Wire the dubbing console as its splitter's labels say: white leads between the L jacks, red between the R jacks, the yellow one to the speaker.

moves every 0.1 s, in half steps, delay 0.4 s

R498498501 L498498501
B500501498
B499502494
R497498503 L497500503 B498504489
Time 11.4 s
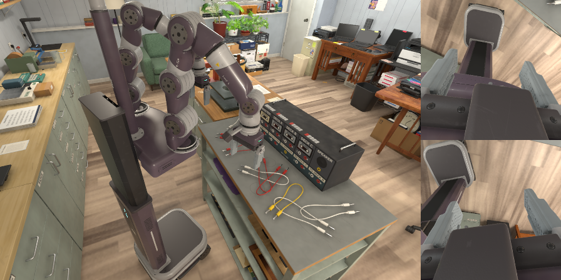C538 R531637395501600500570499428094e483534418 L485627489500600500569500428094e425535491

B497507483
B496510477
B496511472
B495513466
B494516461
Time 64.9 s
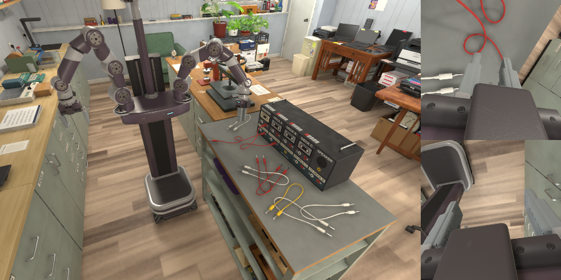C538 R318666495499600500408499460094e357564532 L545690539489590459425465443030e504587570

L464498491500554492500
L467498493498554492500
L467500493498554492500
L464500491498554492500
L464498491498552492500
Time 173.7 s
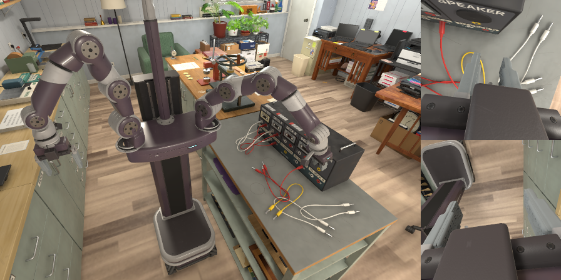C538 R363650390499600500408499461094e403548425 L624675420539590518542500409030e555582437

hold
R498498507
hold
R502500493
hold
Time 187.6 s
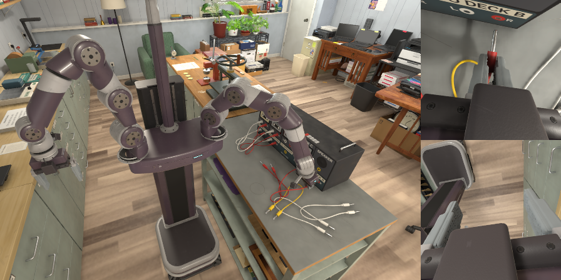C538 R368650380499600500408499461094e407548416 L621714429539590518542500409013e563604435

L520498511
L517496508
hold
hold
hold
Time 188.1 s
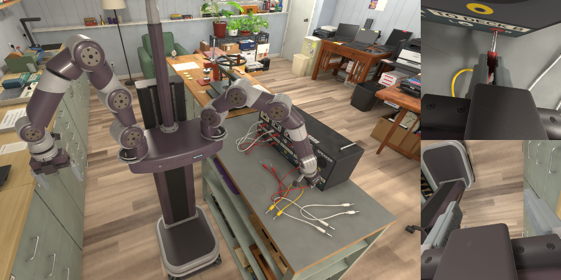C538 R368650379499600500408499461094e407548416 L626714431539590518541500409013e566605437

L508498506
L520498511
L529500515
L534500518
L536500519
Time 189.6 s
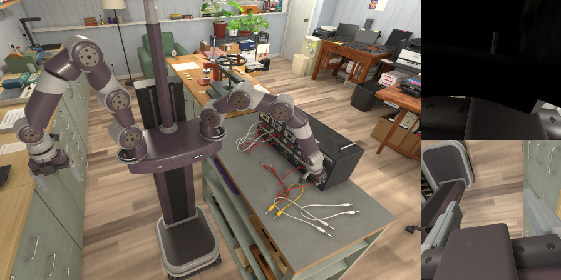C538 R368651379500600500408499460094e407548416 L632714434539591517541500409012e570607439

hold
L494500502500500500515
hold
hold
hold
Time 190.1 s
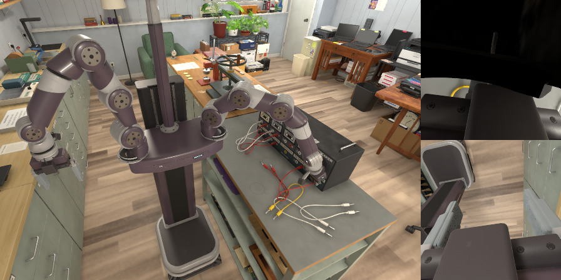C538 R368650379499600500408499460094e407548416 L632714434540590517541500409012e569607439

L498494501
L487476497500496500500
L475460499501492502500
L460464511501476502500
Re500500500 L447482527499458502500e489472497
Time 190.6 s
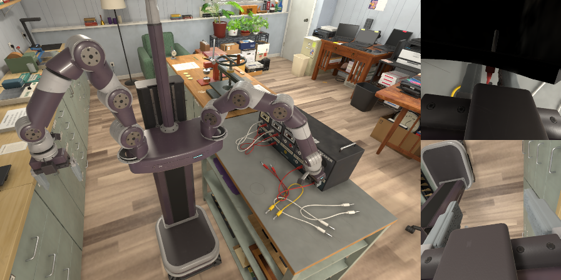C538 R368650380499600500408499461094e407548416 L631714434540590517541500409027e568606439

L445494534497448503500
L448498535497448503500
L446500538497448503500
L446500538497448503500
L446500538497446503500
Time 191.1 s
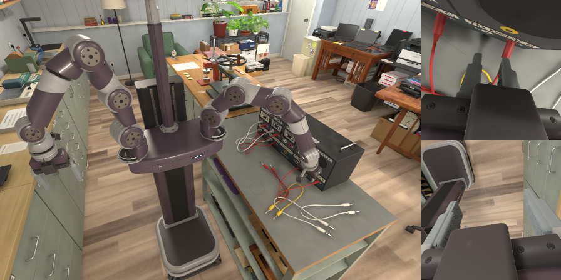C538 R368650379499600500408499461094e407548416 L620707438532591526564500423027e564598438

L446500538497446503500
L446502538497448503500
L448500537496448501503
L446500538496448501500
L446500538496448501500
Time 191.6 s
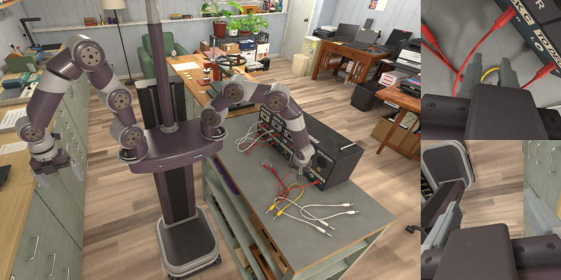C538 R368650380499600500408499461094e407548416 L606707448514593535593500463027e563596441

L448500537496450501500
L448500537496448499500
L448500535496448499500
L449500535496452499500
L459500530498460501500
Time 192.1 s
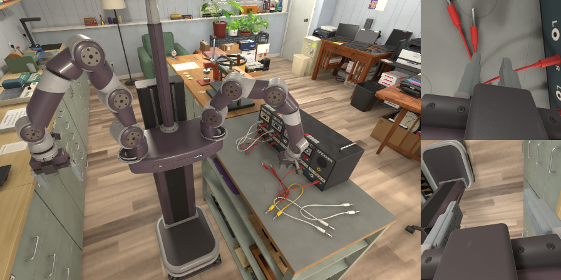C538 R368650380499600500408499461094e407548416 L592708458497594534599500511030e561593447

L470500521498470501500
L484500511500484500500
L495498504
hold
hold
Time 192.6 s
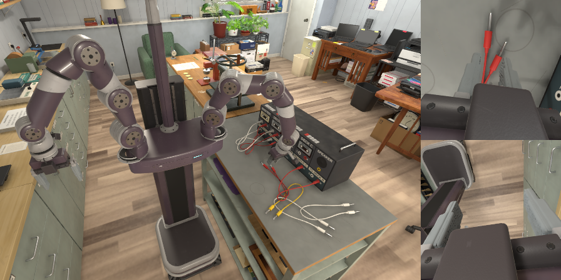C538 R368650380499600500408499461094e407548416 L581708466485595527587500550030e560591455

hold
hold
L499498498
hold
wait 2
L492520510507500504500
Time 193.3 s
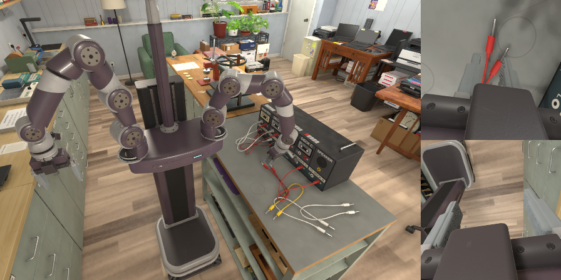C538 R368650380499600500408499461094e407548416 L580708467484595527586500551030e560591455

L487542520515502508500
L487556520515502508500
L492558515510500506500
L494544508505500503500
L497524503
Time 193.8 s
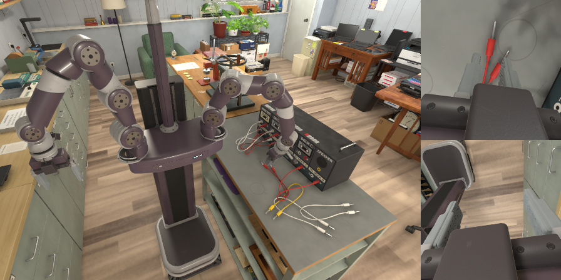C538 R368650380499600500408499461094e407548416 L579712469481593532586500551030e562596454

hold
hold
hold
hold
L498504501500500500470
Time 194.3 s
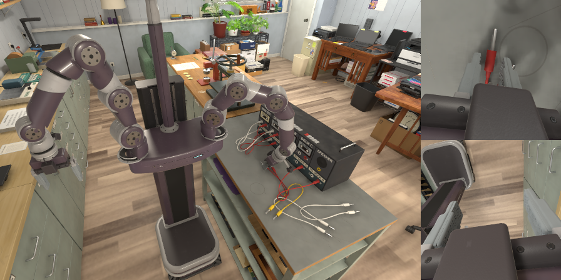C538 R368650380499600500408499461094e407548416 L578722471479591536586500551030e565605453

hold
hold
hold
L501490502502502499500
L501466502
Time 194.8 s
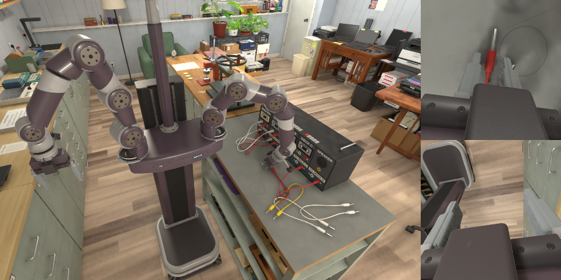C538 R368650380499600500408499461094e407548416 L577722470478591536586500551013e565605453

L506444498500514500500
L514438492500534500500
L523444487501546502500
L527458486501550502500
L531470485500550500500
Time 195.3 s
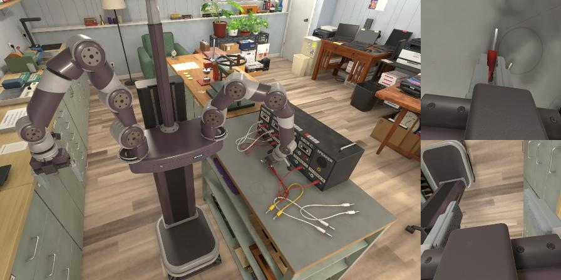C538 R368650380499600500408499461094e407548416 L578716470481591537589500547013e563599453

L535478484500550500500
L537482484500552500500
L536486482500552500500
L534488482502552499500
L534488482502552499500
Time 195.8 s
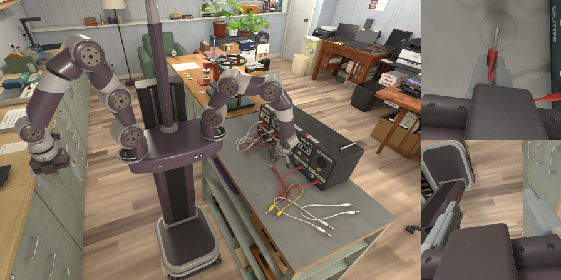C538 R368650380499600500408499461094e407548416 L586705466499591542600500503013e557590449

L535486484500552500500
L537486484500550500500
L537486484499550498500
L536488482499552498500
L534488482500550500500
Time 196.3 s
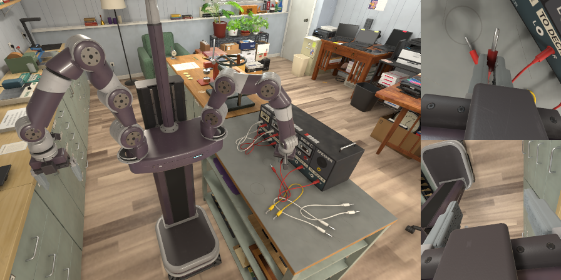C538 R368650380499600500408499461094e407548416 L595702462519590538589501455013e554588448

Re502500499 L536486482500550500500e505490511
L533488485500546500500
L524492489500536500500
L515494494500522500500
L505496496
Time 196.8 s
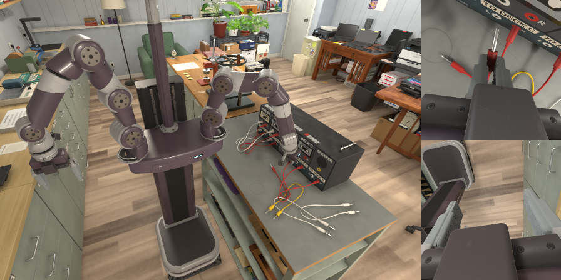C538 R368650380499600500408499461094e407548416 L605699457535590525558500419013e553585450

L500498500500502500500
hold
hold
L510496506498500501500
L519496509499500502500
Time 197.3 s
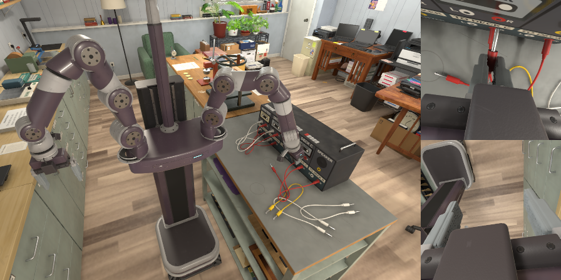C538 R368650380499600500408499461094e407548416 L609698455539590518542500409013e554585452

L522496511
L517498510
L512496507
hold
hold
hold
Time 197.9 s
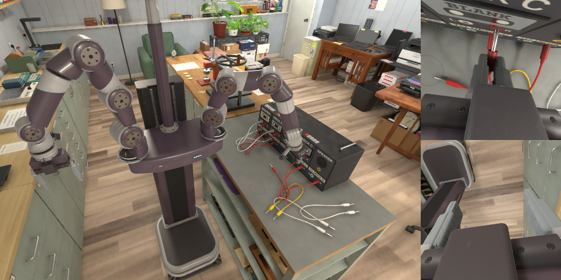C538 R368650380499600500408499461094e407548416 L612697456537591517542500409013e557584453

L502496499
L491496496
L481498493
L476498490
L483498492
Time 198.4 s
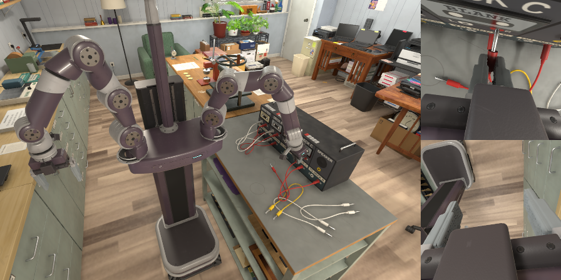C538 R367650379500600500408499461094e407548416 L612697456537591517542500409013e557584453

hold
hold
hold
L498498501496500507500
L498498499494500514500
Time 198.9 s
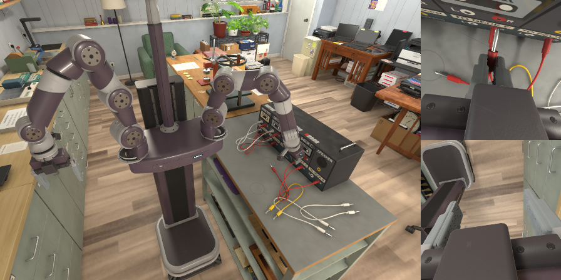C538 R368650380499600500408499460094e407548416 L608697455538591518542500409013e553584452

L498498499492500517500
L498498499493500519500
L498498499491498519500
L498498499490498517500
L498496501492500517500
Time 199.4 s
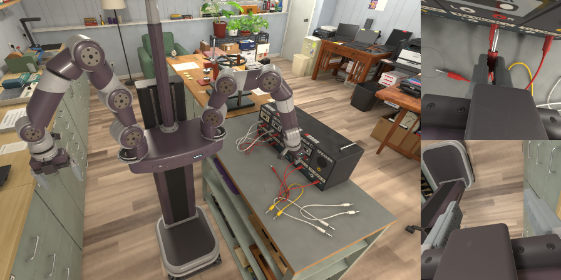C538 R368650380499600500408499461094e407548416 L608697455532594515542500409013e559581452

L499494498492502515500
hold
L499496496497500503500
hold
L500498500
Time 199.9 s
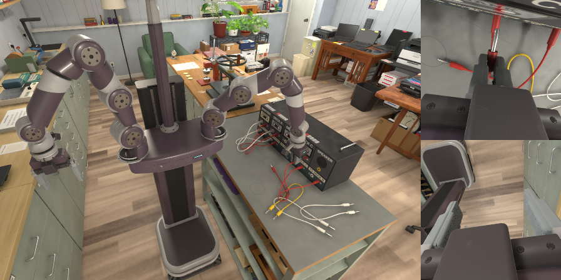C538 R368650380499600500408499461094e407548416 L608697455516598508543501410013e566579455

L502498501
L510496508500502500500
L520494513
L524496512
L519498509
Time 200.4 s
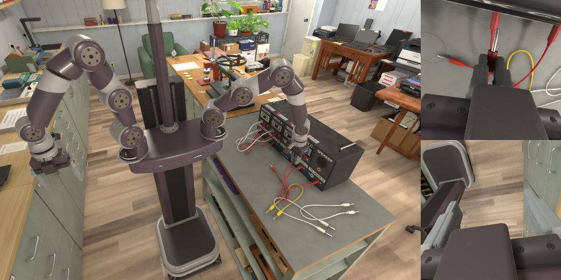C538 R368650380499600500408499461094e407548416 L608696454513599506543500409013e567579455

L510498506
hold
hold
hold
L507498504500502500510
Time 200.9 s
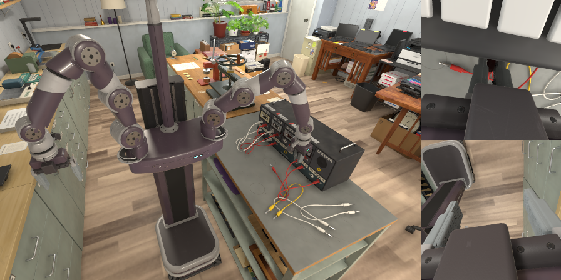C538 R368650380499600500408499461094e407548416 L613696457513599506542500409013e568580457

L512498507501502498500
L511498509507498488500
L507498509512498476500
L503496503513500473500
L501494498510500476490
L501496498507500479500e484502488
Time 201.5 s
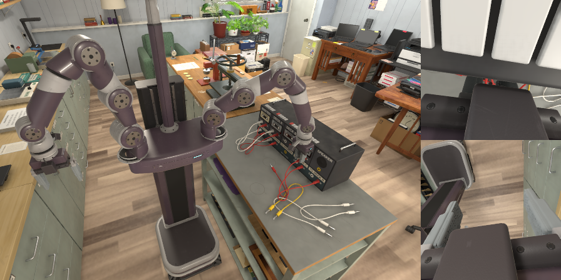C538 R368650380499600500408499461094e407548416 L615696458515599507541500409023e568581457

hold
L500500500501500498500
hold
L501498502500500500493
L500498500500500500494
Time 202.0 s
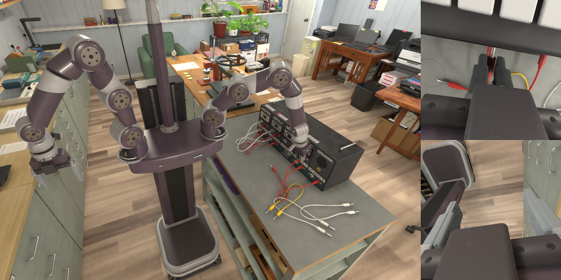C538 R368650380499600500408499461094e407549416 L615696458533593515542500409013e565580454

L503504503500500500491
L515506508
L526506511
L533506514
L533504516
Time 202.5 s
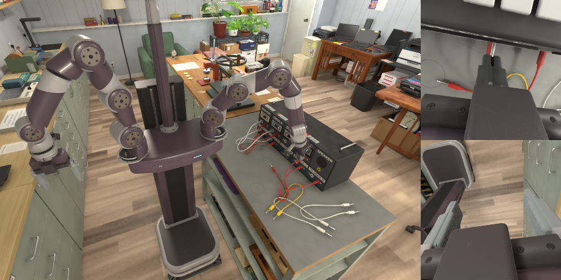C538 R367650380500600500408499461094e407548416 L615695458534593515542500409004e565580454

L524506512
hold
hold
L509508504
L497508497
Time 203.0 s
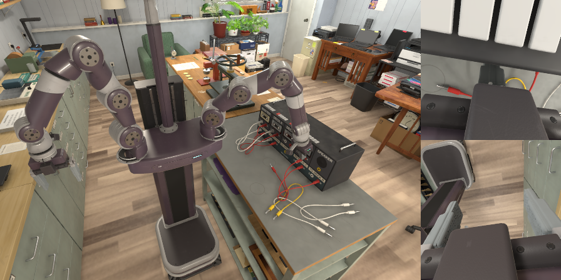C538 R367651379500600500408500461094e407549416 L619695460533593515542500409000e567581456

L488508493
L488508493
hold
L495506497
hold
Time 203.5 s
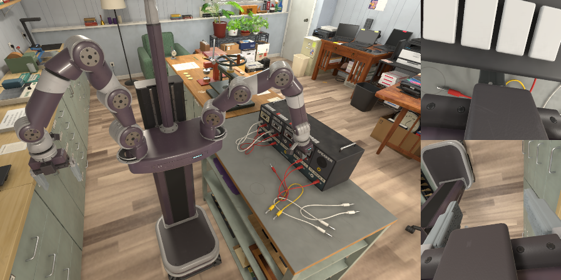C538 R368650380499600500408499460094e407549416 L619695460534593515542499409000e566580455

L500506500
L507506504
L515504508
L524504510
L526506511500498500500
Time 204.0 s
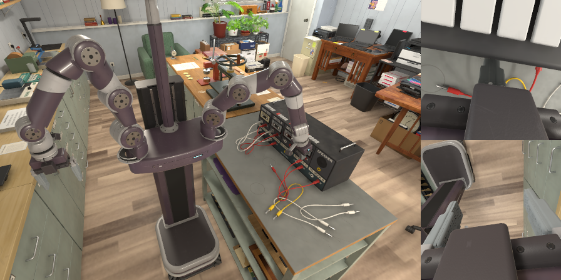C538 R368650380499600500408499460094e407549416 L618695459534593515542500409000e566580455

hold
L519506507
hold
L516506504
L501506498
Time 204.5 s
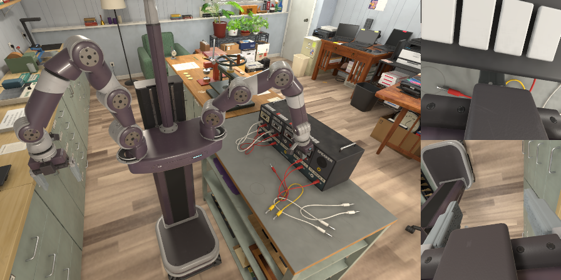C538 R367651379500600500408500461094e407549416 L620695460533593515542500409000e568581456

L490506492
hold
L493506496
hold
hold
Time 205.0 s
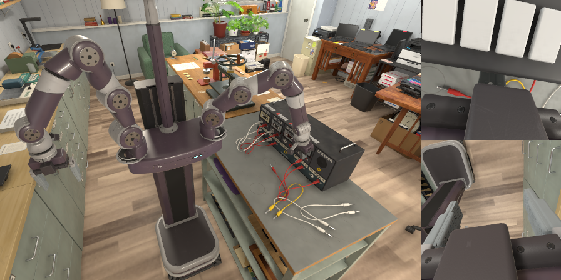C538 R368650380499600500408499460094e407549416 L620695460534593515542499409000e566580455

hold
L498500501
L498496501500500500531
hold
hold
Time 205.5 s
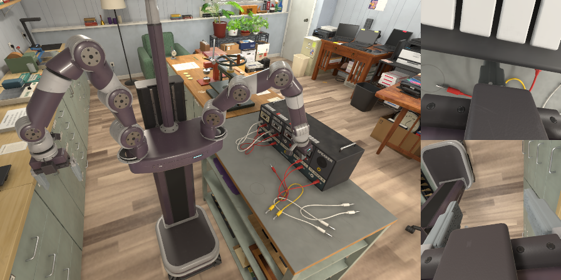C538 R368650380499600500408499461094e407549416 L618695459534593516542500409000e566580455

hold
hold
L496502499503500495500
L493508496505500488500
L492508494506500486500
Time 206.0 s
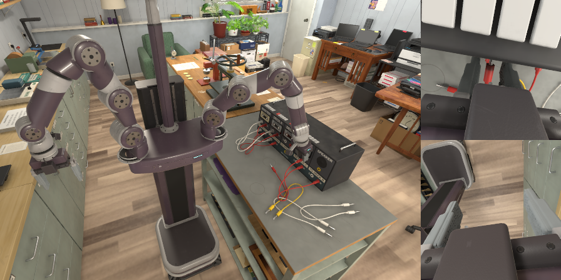C538 R368650380499600500408499461094e407549416 L618695459534593515542500409031e566580455

Re500498500 L490508492506500484500e482518486
Re499498498 L490510492508500483500e482520486
L490510492508500483500
L490510494506500486500
L492508494505500486500
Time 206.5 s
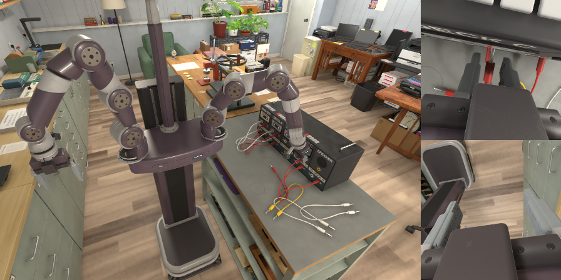C538 R368650380499600500408499461094e407548416 L616697459542589520543500409031e562584452

L495504497
L498500499
hold
hold
L499500502499502502500
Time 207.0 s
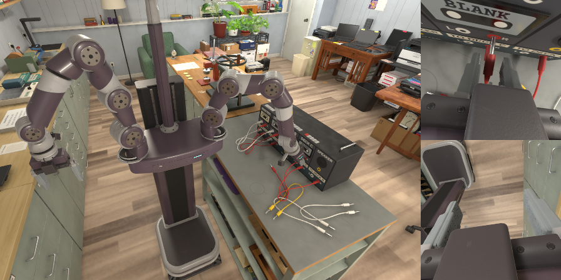C538 R368650380499600500408499461094e407548416 L614700457552582524543500410031e558589449

L499500504499502504469
L499498504499500504500
hold
hold
hold
L500498500499500502500
